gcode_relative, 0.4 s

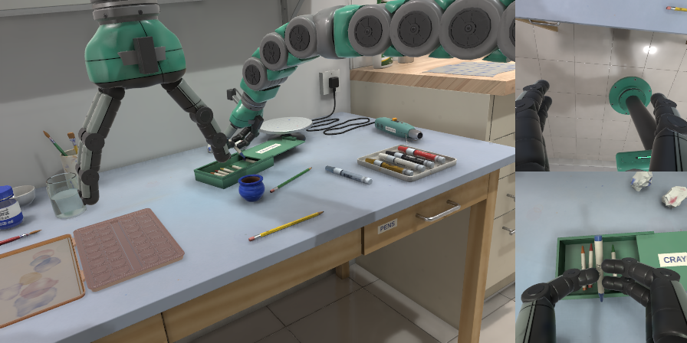R 1011 -117 84, 59 5 -81, 7 -100 -1, 2, tips 0 -11 130, 12 8 130, -12 8 131. L 584 299 248, 0 0 -100, -18 -98 0, 126, tips 0 75 145, 12 -74 147, -12 -74 147. Camera 205 474 384, 72 -59 -36, -66 -74 -10

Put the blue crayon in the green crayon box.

T1 G91 G1 X10.5 Y-10.7 Z-6.0 A0.0 B-1.0 C0.5 S0.0
